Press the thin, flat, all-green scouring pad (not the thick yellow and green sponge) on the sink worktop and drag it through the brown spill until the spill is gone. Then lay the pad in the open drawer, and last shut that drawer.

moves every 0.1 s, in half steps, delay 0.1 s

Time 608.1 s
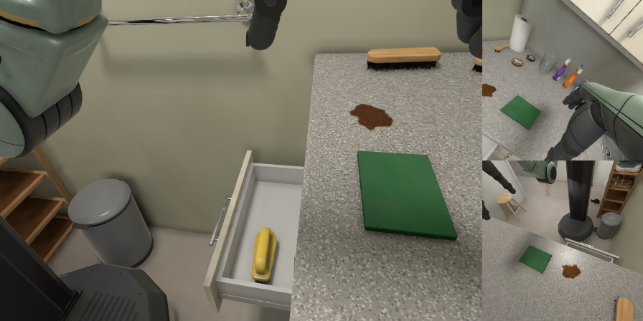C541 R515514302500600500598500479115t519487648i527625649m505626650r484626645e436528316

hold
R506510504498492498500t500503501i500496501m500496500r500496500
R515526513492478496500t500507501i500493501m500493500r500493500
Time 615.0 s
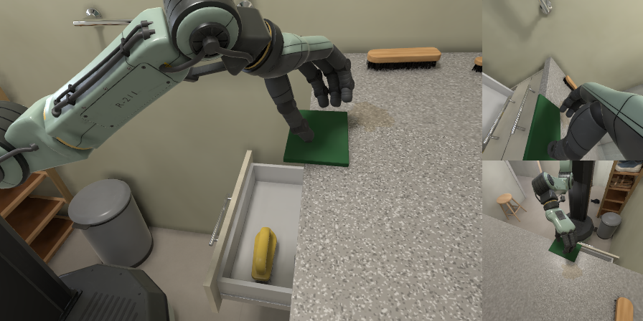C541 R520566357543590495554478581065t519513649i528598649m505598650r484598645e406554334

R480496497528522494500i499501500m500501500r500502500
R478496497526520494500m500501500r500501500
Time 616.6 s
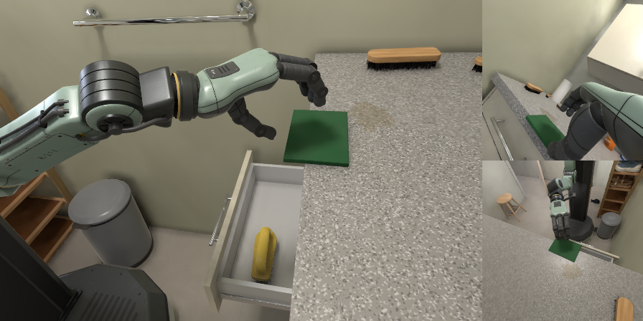C541 R508563357561577521572436526069t519512649i527601649m505600650r484601645e371565335

R514552505
R518548507t500502500i500497500m500498500r500498500
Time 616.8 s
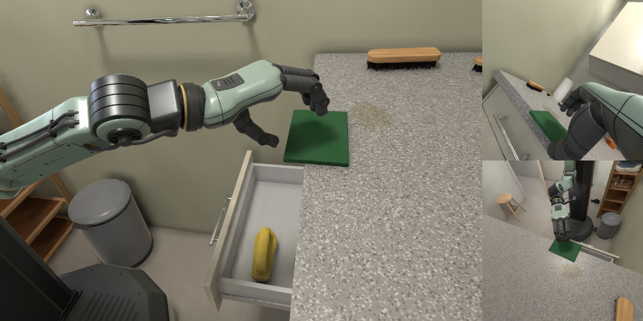C541 R510569357560577521572436526069t519512649i527600649m505600650r484601645e371565335

R525532510t500501500i500499500m500499500r500495500
R527516510t501509500i500495501m500498500r500494500
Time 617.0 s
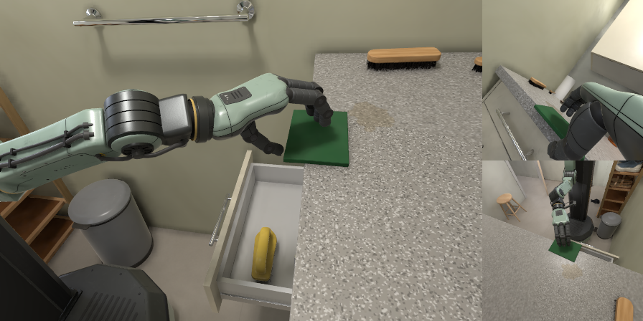C541 R512574358560577521572436526067t519513649i527599649m505599650r484600645e372565335

R518504505t500501500i500498500r500499500
R506498500t500503500i500495500m500495500r500498500
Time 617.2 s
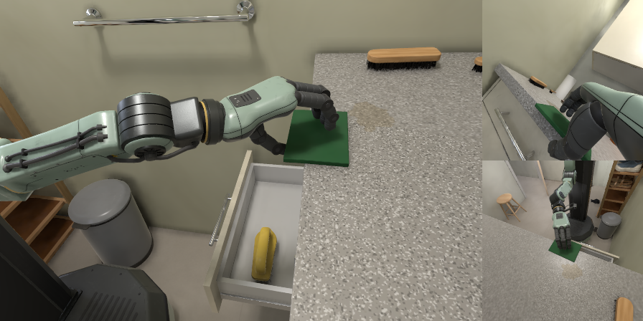C541 R515575359560577521572436526062t520517649i527597650m505599650r484596645e375564335

R500494500t499504500i500495500m500492500r500495500
R498494500t500507500m500490500r500495500
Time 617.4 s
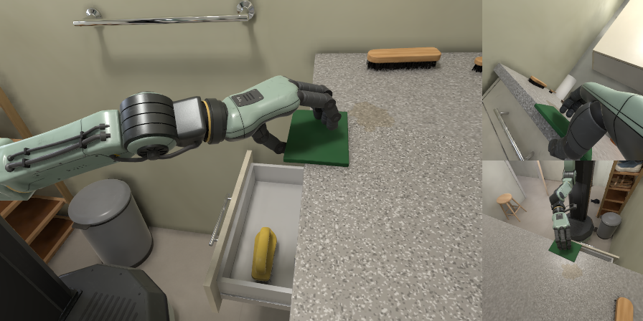C541 R515575359560577521572436526059t520516649i527594650m505596650r484596645e376564335

Rt500504500i500495500m500495500r500495500
R500500500t500503500i501495500m500496500r500495500
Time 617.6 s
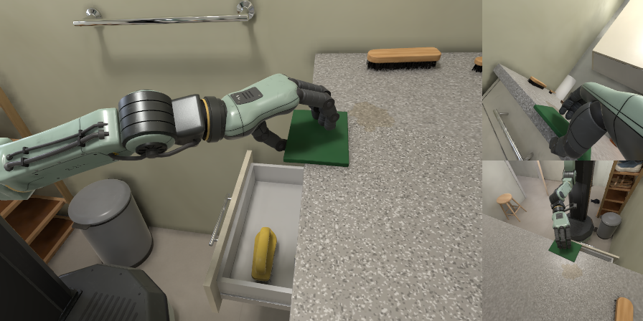C541 R515574359560577521572436526050t520521649i527591650m505589650r484592645e376564335

Rt500503500i501495500m500496500r500495500
Rt500504500i500495500m500495500r500495500
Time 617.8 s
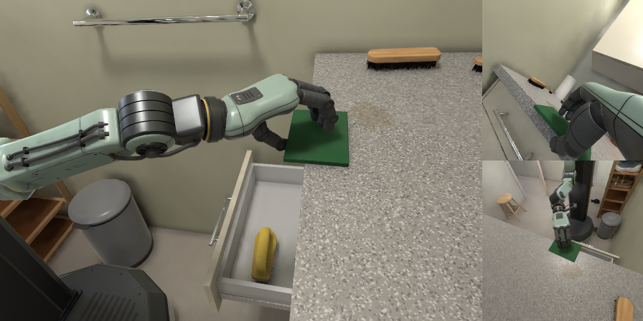C541 R515574359560577521572436526046t520522649i527588650m505588650r484589645e376564335

Rt500504500i500495500m500495500r500495500
Rt500504500i500495500m500495500r500495500
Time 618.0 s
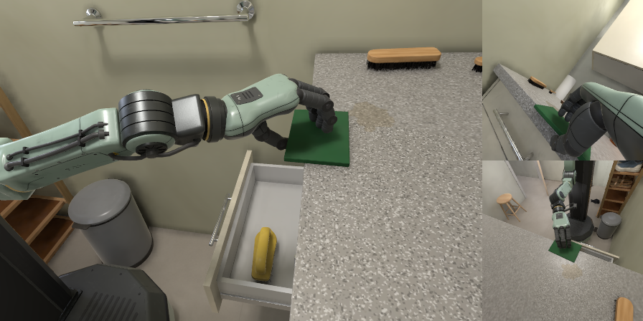C541 R515574359560577521572436526041t520525649i527585650m505584650r484585645e376564335

Rt500504500i500495500m500495500r500495500
Rt500504500i500495500m500495500r500495500
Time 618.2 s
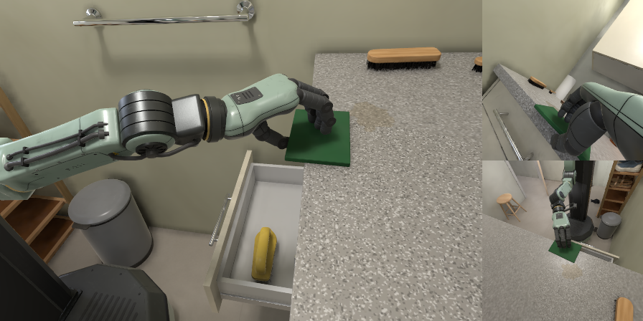C541 R515574359560577521572436526035t520527649i527582650m505581650r484582645e376564335

Rt500505500i500495500m500495500r500495500
Rt500505500i500495500m500495500r500495500
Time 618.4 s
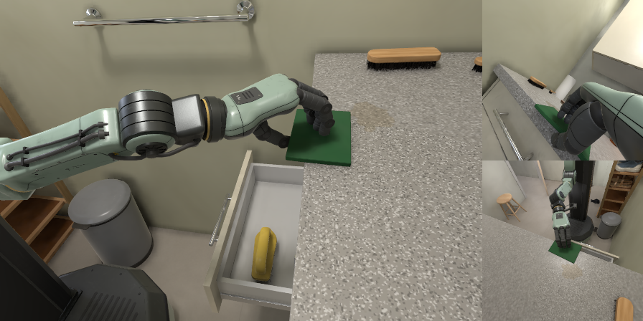C541 R515574359560577521572436526030t520529649i527578650m505578650r484579645e376564335

Rt500505500i500495500m500495500r500495500
Rt500505500i500495500m500495500r500495500
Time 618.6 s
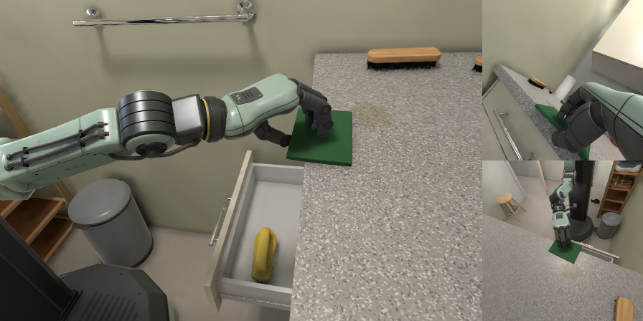C541 R515574359560577521572436526024t520532649i527575650m505575650r484576645e376564335

Rt500505500i500495500m500495500r500495500
Rt500505500i500495500m500495500r500495500
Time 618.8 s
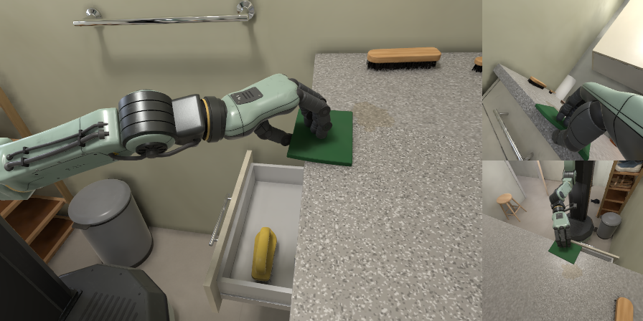C541 R515574359560577521572436526018t520535649i527572650m505572650r484573645e376564335

Rt499505500i500494500m500494500r500495500
Rt499506500i500494500m500494500r500495500
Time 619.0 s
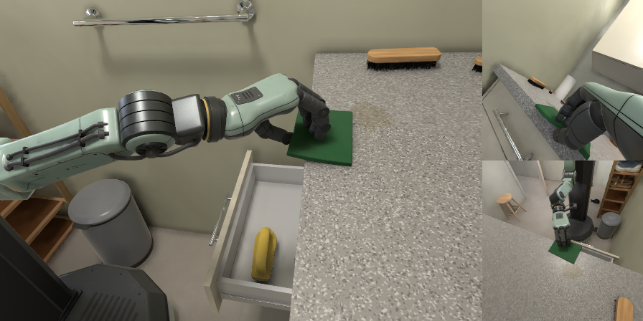C541 R515574359561577521572436526013t520538649i527570650m505570650r484569645e376564335

Rt500506499i500493499m500493499r500495500
Rt500506500i500492500m500493499r500495500
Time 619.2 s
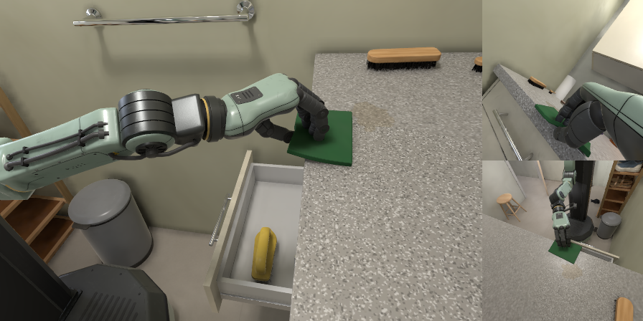C541 R515574359561577521572436526007t519541649i527567651m505567651r484566646e376564335

Rt500506500i500492499m500492499r500495500
Rt500506500m500492499r500494500
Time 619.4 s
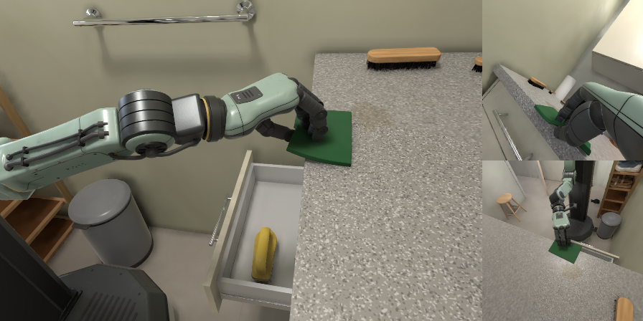C541 R515574359561577521572436526003t519542649i528565651m505565651r484563646e376564335

Rt500508499i499494498m500497498
Rt502518494i499488496m501492496
